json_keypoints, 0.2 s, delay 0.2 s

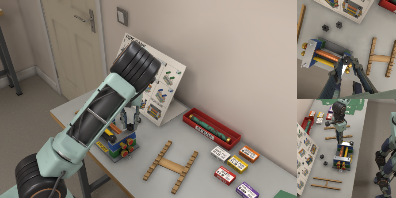R 485 147 128, 0 1 -100, 54 -84 -1, 29. Base. Camera -139 -493 974, 59 51 -63, 66 -75 0
{"arm": {"points": [485.5, 146.1, 247.6, 471.8, 167.5, 127.8, 498.2, 126.2, 127.4]}, "base": [0.0, 0.0, 0.000]}

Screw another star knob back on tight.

{"arm": {"points": [485.0, 145.4, 246.5, 487.0, 155.7, 126.6, 481.6, 136.3, 126.5]}, "base": [0.0, 0.2, 0.000]}
